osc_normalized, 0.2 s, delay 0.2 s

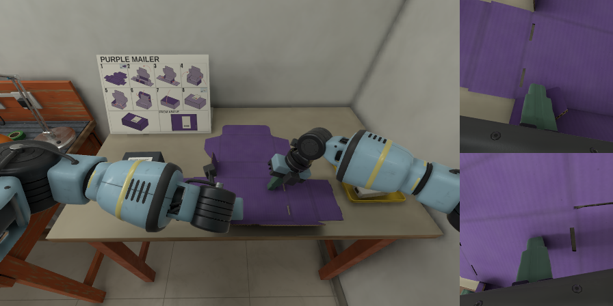R 531 -135 16, 0 39 -92, 0 -92 -39, 0. L 436 25 49, 46 -2 -89, -2 -100 1, 0. Base. Head 0 47. Camera 171 0 556, 68 0 -73, 0 -100 0

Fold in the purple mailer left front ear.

[0.000, 0.000, 0.000, 0.000, 0.000, 0.000, 1.00, -0.029, -0.018, -0.015, -0.001, -0.027, 0.000, 1.00, 0.000, 0.000, 0.000, 0.000, 0.000]
